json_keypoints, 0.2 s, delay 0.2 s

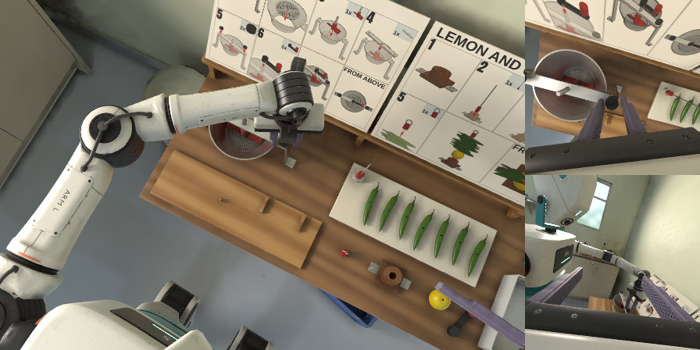R 330 -268 1265, 9 99 -7, 98 -8 16, 128. L 573 51 921, 0 0 -100, 48 -88 0, 35. Base. Camera 283 -59 1915, 19 11 -97, 51 -86 0
{"right": {"points": [318.9, -387.1, 1273.4, 257.2, -261.9, 1253.4, 402.9, -273.9, 1276.6]}, "left": {"points": [573.2, 51.3, 1041.2, 586.5, 26.7, 921.3, 560.3, 75.2, 921.1]}, "base": [0.0, 0.0, 0.000]}

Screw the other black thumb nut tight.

{"left": {"points": [572.4, 51.5, 1041.2, 599.8, 44.9, 921.4, 546.1, 57.7, 921.1]}, "base": [-0.1, 0.0, 0.000]}
